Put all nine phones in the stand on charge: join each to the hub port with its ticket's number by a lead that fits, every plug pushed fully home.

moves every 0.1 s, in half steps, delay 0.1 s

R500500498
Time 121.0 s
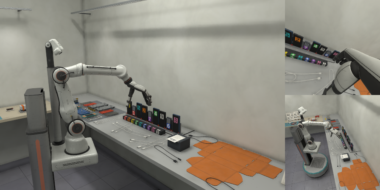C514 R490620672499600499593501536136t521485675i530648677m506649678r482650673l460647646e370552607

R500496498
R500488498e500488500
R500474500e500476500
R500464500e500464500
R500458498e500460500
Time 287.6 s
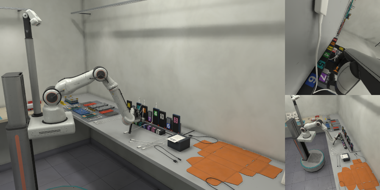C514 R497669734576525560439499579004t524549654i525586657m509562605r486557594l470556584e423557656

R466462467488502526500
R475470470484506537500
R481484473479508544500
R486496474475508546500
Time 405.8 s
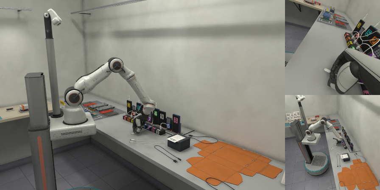C514 R483688690481596478466514593000t525556655i526576657m509562605r486557593l469555585e451542653

Rt500503497i501496497m500500498r500500499l501501498
Rt501507496i502492496m500499495r500500496l501501496
Rt501510496i502490495r500500496
Rm500500495r500500496l501501496
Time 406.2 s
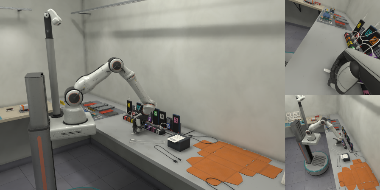C514 R483688690481596478466514593000t524556654i527575657m509561603r486557592l470556583e451542653

Rm500500495r500500496l501501496
Rm500500496r500501496
R498496498m500500496r500501496l500501497
R498484498m500500496r500501496l500501497
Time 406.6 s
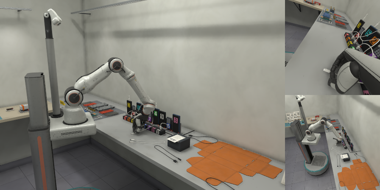C514 R483688690481596478466514593000t524557655i527575657m509561596r486558586l470557578e451542653

R500466500m500500496r500501496l500501497
R505446503504498497500m500501497r499501497l500501497
R512430510507494495500
R524426523517486489500m500502498r499502498
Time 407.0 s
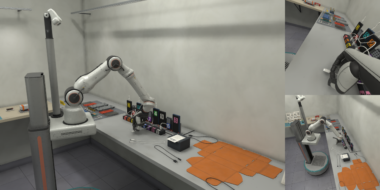C514 R483682691482596479465514593000t524557655i527575657m509562591r486559581l469559574e448538651

R536432533523476482500
R545438540527472480500
R549442543529472477500
R549446541528472475500
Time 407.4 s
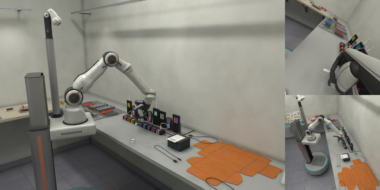C514 R491667698496600493453504588000t524557655i527575657m509564590r485560580l469559573e443531650

R549446541528472475500
R549446541528472475500
R549446541526472474500
R547448541526472474500
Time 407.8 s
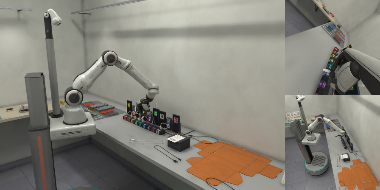C514 R503655709514598515435498576000t524557655i527575657m509564590r485560580l469559573e442530649

R547448541528472471500
R549452539528472471500
R548452537526474472500
R548454535526474470500
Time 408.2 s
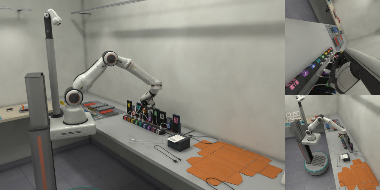C514 R515644720528588539420499560000t524557655i527575657m509564590r485560580l469559573e443531649

R550456533526472470500
R559472517524474472500
R569490501521480477500
R564510482514488486500
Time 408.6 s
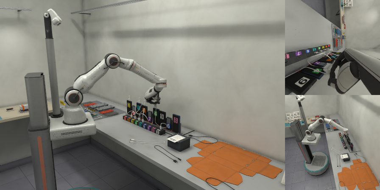C514 R527634728536571560410509543000t524557655i527575657m509564590r485560580l469559573e448536649

R552520470505496493500
R534518470
R519508481
R508504489
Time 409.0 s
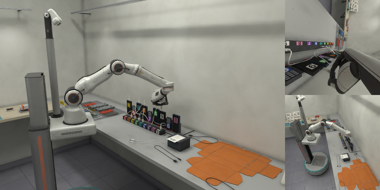C514 R539637723536565567408512538000t524557655i527575657m509564590r485560580l469559573e456545647

R503502493
R501500496
hold
hold
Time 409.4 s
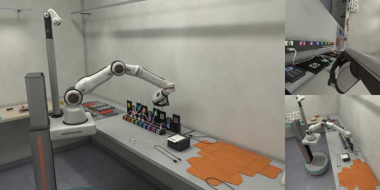C514 R541638722537565566409513538000t524557655i527575657m509564590r485560580l469559573e456547646

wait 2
R498502502500502500500
R501504506502506502500
R501506508503506504500
R501506506503504504500
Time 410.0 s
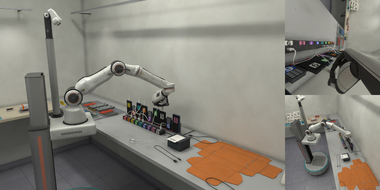C514 R541639723538565566409512540000t524557655i527575657m509564590r485560580l469559573e456547646

R501504506
R499504506500502500500
R497506507
R497506507
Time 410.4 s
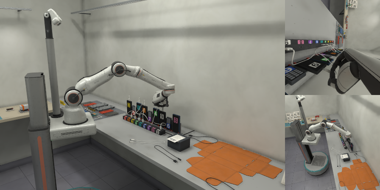C514 R542640724538565565410510543000t524557655i527575657m509564590r485560580l469559573e457548647

R499502504
R500500502
R500498502
R498498502502500498500
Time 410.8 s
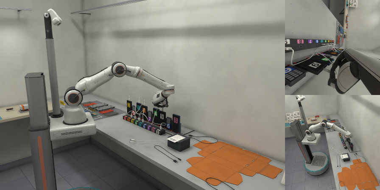C514 R542641726538565565410510543000t524557655i527575657m509564590r485560580l469559573e457549648

R495500495511498492500
R492500487522496486500
R491500481527496481500
R491500483527496481500
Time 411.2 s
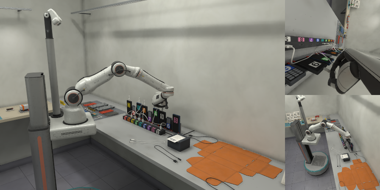C514 R541641725541558571410511542000t524557655i527574657m509564590r485560580l469559573e457548646

R492502485527496481500
R494504485528496483500
R498504486526498496500
R500506488522498509500
